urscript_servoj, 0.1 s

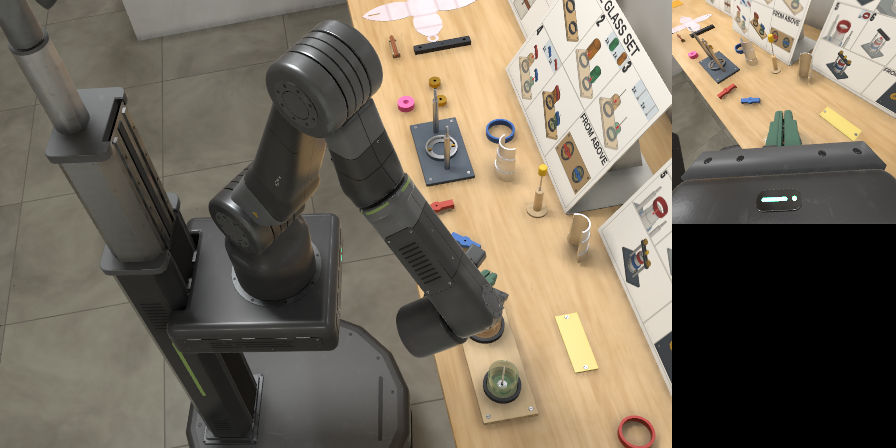R joints 37 35 103 60 68 45, 425 -95 163, 41 69 -59, 86 -51 1, 1. Torso joints 473. Camera 332 -775 1226, -11 60 -79, 99 4 -11
servoj([0.6514, 0.6122, 1.7966, 1.0462, 1.1852, 0.7911])
rq_move(252)
set_torso([0.473])

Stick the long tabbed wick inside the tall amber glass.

servoj([0.6550, 0.6729, 1.7931, 1.0520, 1.1741, 0.7523])
rq_move(255)
